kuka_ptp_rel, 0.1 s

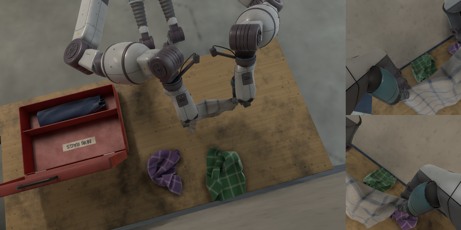R joints 125 27 -59 83 57 -95 43, 903 -86 1101, -1 0 -100, 100 5 -1, 0, tips 22 52 153, 29 66 156, 5 59 154. L joints 119 27 -49 85 51 -99 37, 901 115 1102, 0 1 -100, -100 6 0, 0, tips 21 -47 154, 31 -62 155, 5 -60 154. Torso joints 287. Base. Camera 1165 -187 2020, -29 6 -96, 30 95 -4

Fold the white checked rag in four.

R: PTP_REL {A1 -0.57, A2 0.11, A3 -0.05, A4 0.12, A5 -0.35, A6 0.46, A7 0.01}
L: PTP_REL {A1 -0.64, A2 0.07, A3 -0.07, A4 0.11, A5 -0.36, A6 0.53, A7 0.00}
